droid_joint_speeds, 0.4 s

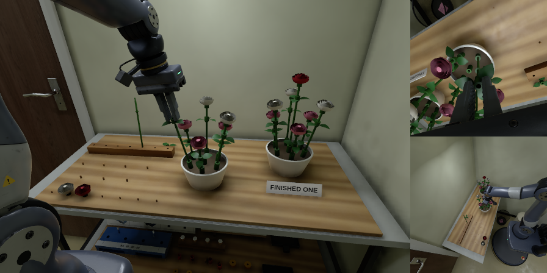R joints 19 15 96 -10 61 4, 425 -164 251, 8 -20 -98, 34 93 -16, 13. Torso joints 523. Base. Camera -108 -255 477, 88 1 -48, -1 -100 -4

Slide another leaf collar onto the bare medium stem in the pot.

[0.04, 0.15, 0.10, -0.02, -0.25, 0.01, 0.92, 0.000, 0.000, 0.000, 0.000]
